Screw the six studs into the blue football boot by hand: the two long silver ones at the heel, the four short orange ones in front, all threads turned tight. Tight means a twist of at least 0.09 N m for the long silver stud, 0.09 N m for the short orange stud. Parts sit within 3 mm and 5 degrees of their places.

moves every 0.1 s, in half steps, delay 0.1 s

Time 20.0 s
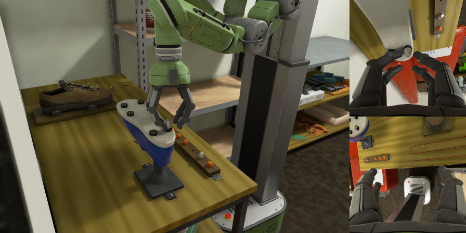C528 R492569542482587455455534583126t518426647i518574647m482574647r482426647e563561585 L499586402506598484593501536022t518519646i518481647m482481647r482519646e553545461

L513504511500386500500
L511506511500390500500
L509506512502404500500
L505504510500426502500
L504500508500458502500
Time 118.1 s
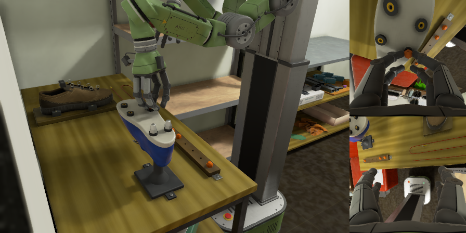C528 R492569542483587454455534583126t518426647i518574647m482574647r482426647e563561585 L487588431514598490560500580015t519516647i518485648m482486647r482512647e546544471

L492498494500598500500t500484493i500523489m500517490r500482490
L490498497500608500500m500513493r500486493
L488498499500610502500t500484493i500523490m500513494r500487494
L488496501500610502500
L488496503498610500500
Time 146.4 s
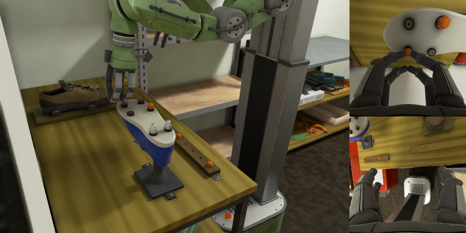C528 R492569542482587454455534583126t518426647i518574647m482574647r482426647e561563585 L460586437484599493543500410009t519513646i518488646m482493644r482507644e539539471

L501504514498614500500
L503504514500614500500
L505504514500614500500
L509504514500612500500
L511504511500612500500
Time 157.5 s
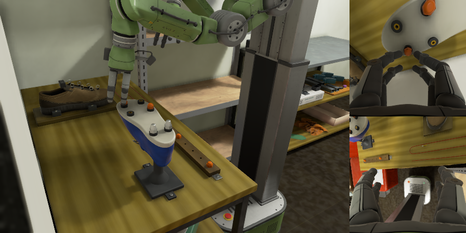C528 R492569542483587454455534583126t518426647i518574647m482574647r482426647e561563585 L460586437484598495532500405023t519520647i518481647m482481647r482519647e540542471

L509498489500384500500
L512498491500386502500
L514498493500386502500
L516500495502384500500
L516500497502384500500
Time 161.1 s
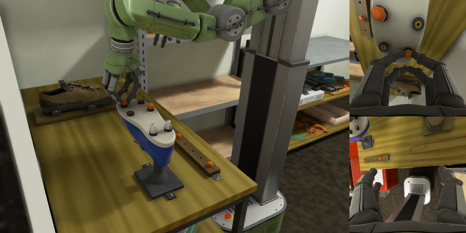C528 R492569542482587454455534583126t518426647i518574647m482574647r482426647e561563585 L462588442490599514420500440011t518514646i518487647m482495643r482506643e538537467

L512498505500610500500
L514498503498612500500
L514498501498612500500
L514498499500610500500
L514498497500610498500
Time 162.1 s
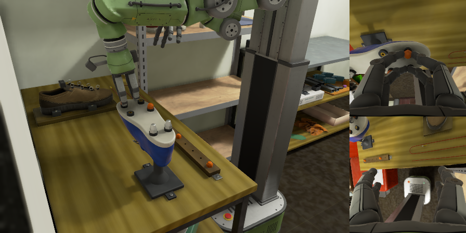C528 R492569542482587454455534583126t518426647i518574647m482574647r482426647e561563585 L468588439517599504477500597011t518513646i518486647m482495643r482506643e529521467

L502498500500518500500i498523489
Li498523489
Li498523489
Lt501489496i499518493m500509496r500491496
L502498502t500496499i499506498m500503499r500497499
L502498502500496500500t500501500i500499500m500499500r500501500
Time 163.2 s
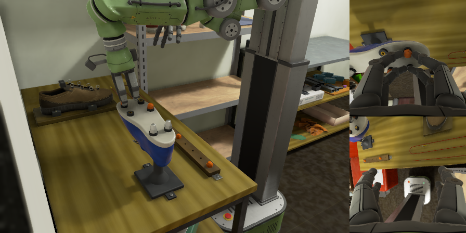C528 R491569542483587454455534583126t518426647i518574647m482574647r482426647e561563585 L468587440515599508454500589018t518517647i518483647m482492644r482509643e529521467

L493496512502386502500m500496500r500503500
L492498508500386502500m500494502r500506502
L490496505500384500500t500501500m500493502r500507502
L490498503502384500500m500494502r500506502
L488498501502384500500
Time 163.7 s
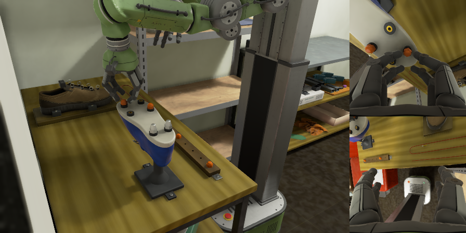C528 R492569542483587454455534583126t518426647i518574647m482574647r482426647e561563585 L464586443499599517400500496023t518519646i518480646m482483645r482517645e534531466

L490500497500384500500r500502501
L490498495500384500500m500498501r500502501
L492498492500386502500
L491498490500386502500
L495498488500384502500
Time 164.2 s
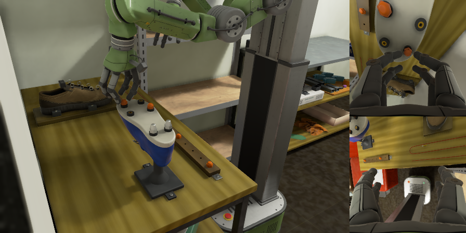C528 R492569542483587454455534583126t518426647i518574647m482574647r482426647e561563585 L460586440485598508451499413023t518519646i518480646m482481647r482519646e538539469

L499498488502384500500
L501498488502384500500
L503498486500384500500
L507500488500386500500
L509498489500384502500
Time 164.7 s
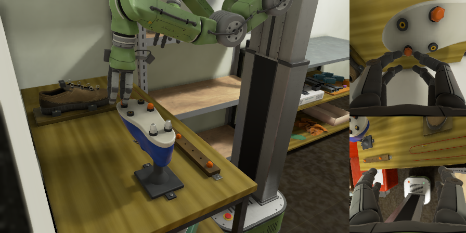C528 R492569542483587454455534583126t518426647i518574647m482574647r482426647e561563585 L460586437484599493541500409023t518519646i518480646m482481647r482519647e539542471

L512498491500384502500
L514498491500384500500
L516500495502386500500
L516500499502386500500
L516502501500386500500
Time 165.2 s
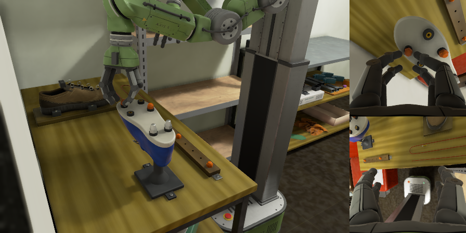C528 R492569542483587454455534583126t518426647i518574647m482574647r482426647e561563585 L464586434498599483599500488023t518519646i518480646m482481647r482519647e536541473

L516504503500388500500
L514504505500402502500
L510504505500424502500
L508502504500456500500
hold
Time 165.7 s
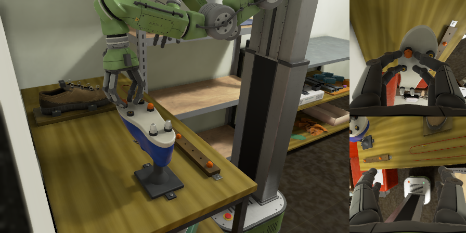C528 R492569542483587454455534583126t518426647i518574647m482574647r482426647e561563585 L467588435511599487575500566023t518519646i518480646m482481647r482519647e532537471

hold
hold
L502498502500502500500t500496501i500505500m500505500r500495500
L502500502500504500500
L502500502500510500500t500496500i500505500m500505500r500495500
L500498500500516500500t500495500i500505500m500505500r500495500
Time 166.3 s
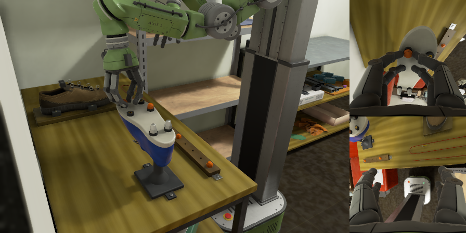C528 R492569542483587454455534583126t518426647i518574647m482574647r482426647e561563585 L467588436512598487574500567016t518516647i518484647m482484647r482515647e531536471

L498498498500532500500t500495498i500507497m500507497r500493497
L496498498500550500500t500489496i500515494m500514494r500487494
L494498496500576500500t500485493i500520490m500518491r500482491
L490498497500598500500r500487493
L488498499500608502500t500484493i500521491m500513494r500487494
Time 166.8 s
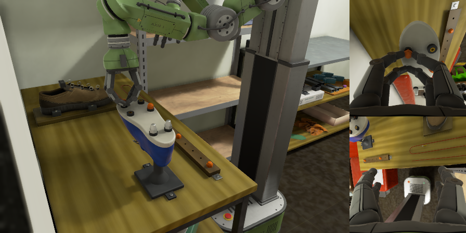C528 R492569542483587454455534583126t518426647i518574647m482574647r482426647e561563585 L465588435504599483598499518011t518514647i518487646m482494643r482506643e534539472

L488498503498610502500
L488496505498610500500
L488498507498610500500
L490498509500610500500
L493498510500610500500
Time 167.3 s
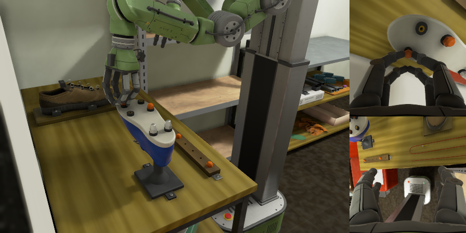C528 R492569542483587454455534583126t518426647i518574647m482574647r482426647e561563585 L462588435489598487576500435011t518514647i518487646m482495643r482506643e538543473

L495498512500610500500
L497498514500610500500
L499498514498612500500
L501498514498612500500
L505498514500610500500
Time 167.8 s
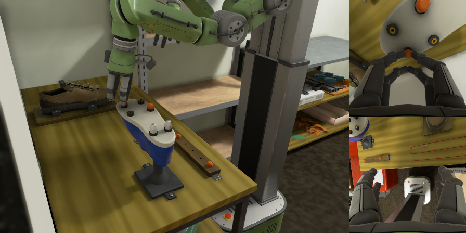C528 R492569542482587454455534583126t518426647i518574647m482574647r482426647e561563585 L460588439483598502487500401011t518514647i518487646m482495643r482506643e540542470

L507498514500610500500
L509498512500610500500
L511498511498610500500
L513498509498610500500
L514498507498612500500
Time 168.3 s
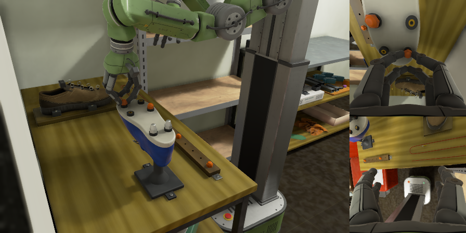C528 R492569542482587455455534583126t518426647i518574647m482574647r482426647e561563585 L463588442492598515410500456011t518513646i518486647m482495643r482506643e537536467

L514498503500612498500
L514498501500612498500
L514498499500612500500
L514498497498612500500
L512498493498610500500
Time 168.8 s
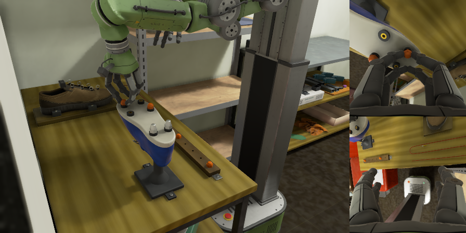C528 R492569542482587455455534583126t518426647i518574647m482574647r482426647e561563585 L466588442509598516414499551011t518513646i518486647m482495643r482506643e531527465

L510498491498608500500
L508498492498598500500
L506498494498582498500
L504498496500548498500
L502498500500518500500i500522490
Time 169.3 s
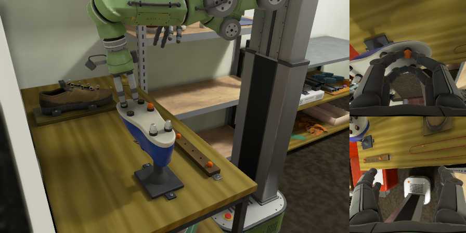C528 R492569542482587454455534583126t518426647i518574647m482574647r482426647e561563585 L468588439517598503481500598011t518513646i518486647m482495643r482506643e529521467

hold
hold
L502498502t500489495i500517492m500510495r500490495
L502496502500496500500t500496499i500506498m500503499r500497499
L502494504500486500500t500501500i500499500m500499500r500501500
L502494504500472500500t500501500i500499500m500499500r500501500
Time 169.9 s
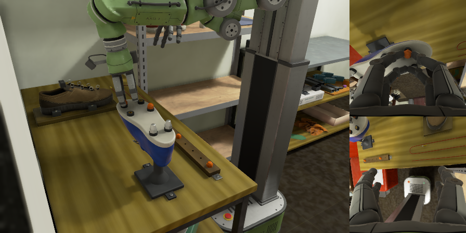C528 R492569542483587454455534583126t518426647i518574647m482574647r482426647e561563585 L468588439517598503483500599012t518514647i518485647m482494644r482506643e529520468

L500492508500438500500t500502500i500499500m500498500r500502500
L497492512500406500500t500502500i500499500m500498500r500502500
L495494512500388500500t500504499i500496499m500494500r500506500
L493496510500386502500m500492502r500508502
L492498506500384502500m500492502r500508502
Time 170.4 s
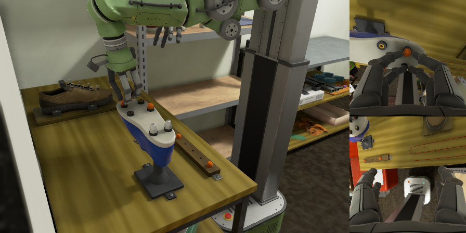C528 R492569542483587454455534583126t518426647i518574647m482574647r482426647e561563585 L467586442512598512429500571019t518517647i518482647m482491644r482510644e530523466

L490498505502384502500i500499500m500494502r500506502
L490500503502384500500i500501500m500496501r500504501
L488498501502386500500t501500501
L488498497500384500500
L490498495500384500500m500499500
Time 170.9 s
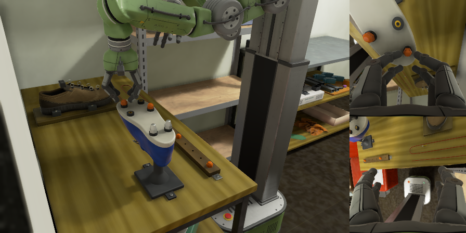C528 R492569542483587454455534583126t518426647i518574647m482574647r482426647e561563585 L463586443496598517403500476023t518519646i518480646m482482646r482518646e535533466

L492500492502384500500
L493498490500384502500
L497498490500386502500
L497498488500386502500
L501500488502384500500
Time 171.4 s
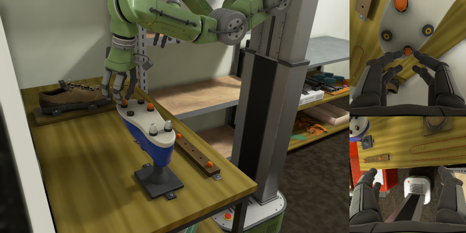C528 R492569542483587454455534583126t518426647i518574647m482574647r482426647e561563585 L460586440483598505471500404023t519519647i518481646m482481646r482519646e539541469

L503498486502384500500
L507498488500384500500
L509498489500386500500
L512498491500384500500
L514498493500384500500
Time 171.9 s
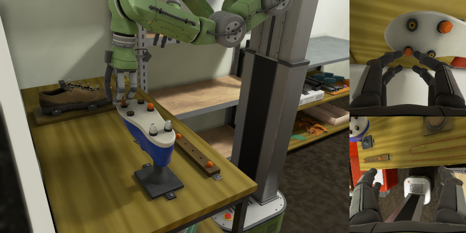C528 R492569542483587454455534583126t518426647i518574647m482574647r482426647e561563585 L461586436487598488567500426023t519519647i518481646m482481646r482519646e539543472

L516500495500386502500
L516502499500386502500
L516502501502384500500
L516504503502388500500
L514504505500404500500
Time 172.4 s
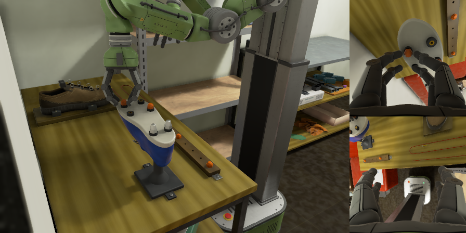C528 R492569542482587454455534583126t518426647i518574647m482574647r482426647e561563585 L465587435505599484596500529023t519519647i518481646m482481646r482519646e533538472

L510504505500424500500
L506502504500456500500
hold
hold
hold
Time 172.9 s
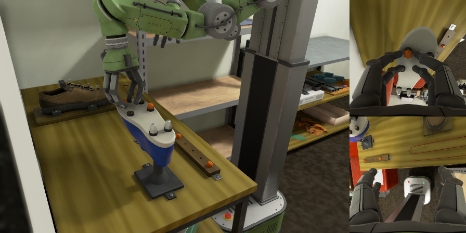C528 R492569542483587454455534583126t518426647i518574647m482574647r482426647e561563585 L467588436512598487573500568023t519519647i518481646m482481646r482519646e531536471

L502498500500502502500t500494499i500504500m500504500r500496500
L502496500500504502500
L502496500500508500500t500495499i500504500m500504500
L502498500500516500500t500501500i500504500m500504500r500496500
L500498498500532500500i500504500m500504500
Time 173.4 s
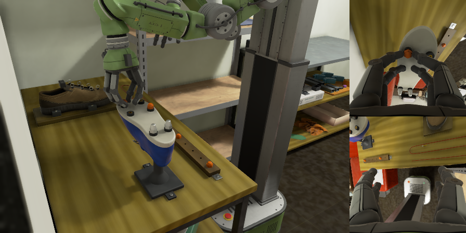C528 R492569542483587454455534583126t518426647i518574647m482574647r482426647e561563585 L467588435511599487577500564015t519516647i518484647m482485646r482515646e532537471

L498498496500552500500i500499500m500504500r500496500
L494500498500576500500t500495498i500507497m500505498r500495498
L490498499498596500500t500486494i500519491m500516492r500484492
L490498501498604500500t500479490i500529485m500525485r500475486
L490498503500606500500t500478489i500531483m500523486r500477486
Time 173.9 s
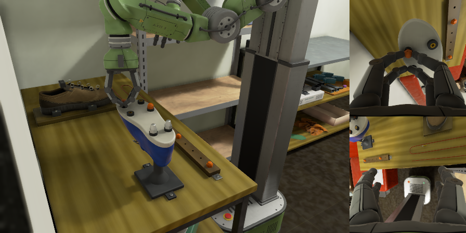C528 R492569542483587454455534583126t518426647i518574647m482574647r482426647e561563585 L464588434500598482600500499012t519514646i518487646m482495643r482505643e535541473

L490498505500606500500r500479488
L490496507500608500500t500479490
L490496509498608500500
L493496510498608500500
L495496512500608500500
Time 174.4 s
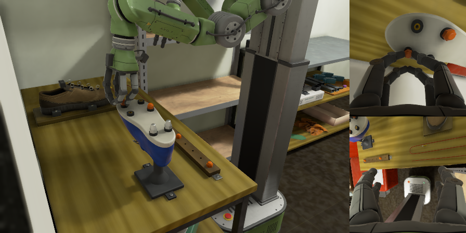C528 R492569542483587454455534583126t518426647i518574647m482574647r482426647e561563585 L461588436487598489564500423011t519514646i518487646m482495643r482505642e539543472

L497498512500606500500
L499498514500606500500
L501496514498608500500
L505496514498608500500
L507498514500608500500
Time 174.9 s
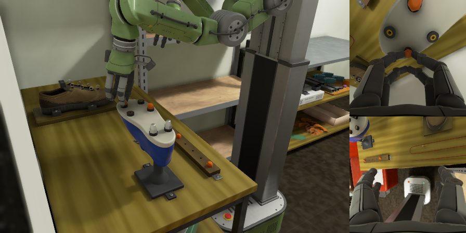C528 R492569542482587454455534583126t518426647i518574647m482574647r482426647e561563585 L460588440483598504474500403011t519514646i518487646m482495643r482505642e540542470

L509498512500608500500
L511496509500608500500
L512498507498608500500
L512498505498608500500
L514498503498608500500
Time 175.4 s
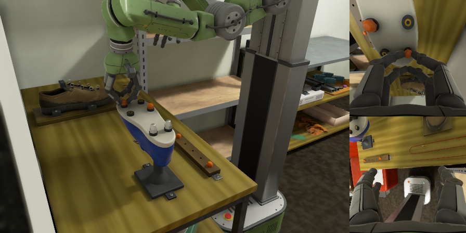C528 R492569542482587454455534583126t518426647i518574647m482574647r482426647e561563585 L463588442494598517406500466011t519513646i518487646m482495643r482505642e536535467

L514498501498608500500
L514498499498608500500
L512498497498604500500
L510498497498586500500
L506498498498560498500
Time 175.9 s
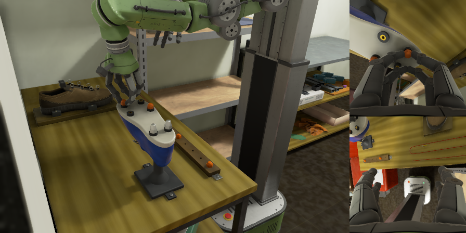C528 R492569542482587454455534583126t518426647i518574647m482574647r482426647e561563585 L467588442509599515416499555011t519513646i518486646m482495643r482505642e531527466

L504498498500532498500
L502498500500514500500
hold
hold
Lt499485493i501525487m500516491r500484491
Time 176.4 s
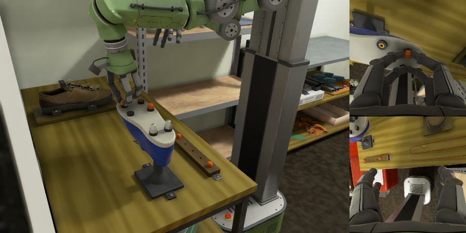C528 R491569542483587455455534583126t518426647i518574647m482574647r482426647e561563585 L467588441512598512430500571011t520513645i518486646m482495643r482505642e530524466

Lt500495498i500509497m500506498r500494498
L504496506t500501500i500499500m500499500r500501500
Lt500501500i500499500m500499500r500501500
L502498504t500502500i500499500m500499500r500501500
Lt500502500i500499500m500498500r500502500
Lt500504500i500498500m500497500r500503500
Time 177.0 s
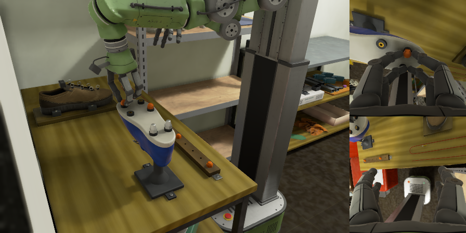C528 R492569542483587454455534583126t518426647i518574647m482574647r482426647e561563585 L467587441512599512430500571017t520515646i518482647m482492644r482507643e530524466

Lt500502500i500498499
hold
Lm500497500r500503500
Lt499501500m500494502r500506502
L504496500m500493502r500507502
L504490502m500494502r500507502
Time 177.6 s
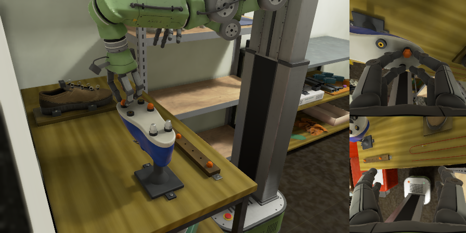C528 R492569542483587454455534583126t518426647i518574647m482574647r482426647e561563585 L467588442512598512430500571022t520518646i518480646m482488644r482512644e530524466

L506476502t499501501m500495502r500505502
L512460505500496500500m500497501
L533450516500478500500
L556450531500456500500
L579464544500434500500
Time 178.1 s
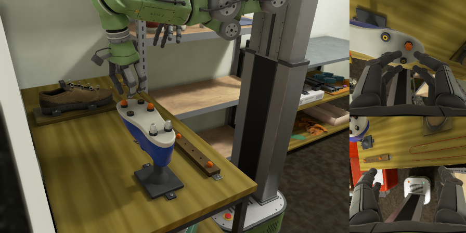C528 R491569542483587454455534583126t518426647i518574647m482574647r482426647e561563585 L470580443511599513426499567024t518520647i518480646m482481646r482519647e533524467

Re498502500 L593482551502418498500e596528539
Re498504500 L599498555504412498500e609522544
L597508553502410498500e611526548
L591528549502410498500e607550548
L578550542502410498500e597564545
